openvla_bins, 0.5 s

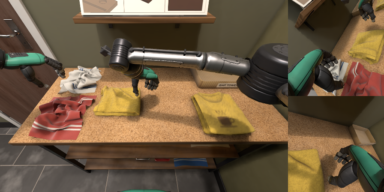R -7 -28 504, -3 70 71, 66 -52 54, 48, tips 15 15 125, 21 78 125, 4 78 125, -13 79 121, -27 81 109. L -342 -60 449, 11 56 82, -62 68 -38, 50, tips 15 -14 124, 21 -79 125, 4 -79 125, -13 -80 121, -28 -82 109. Base. Head 0 38. Camera 1255, 0 -67 -74

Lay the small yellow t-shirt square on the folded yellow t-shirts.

119 130 138 125 168 176 128 128 128 128 128 128 128 128 128 128 128 128 128 128 128 128 128 128 128 128 128 128 133 128 128 128 128 128 128 128 128 128 128 128 128 128 128 128 128 128 128 128 128
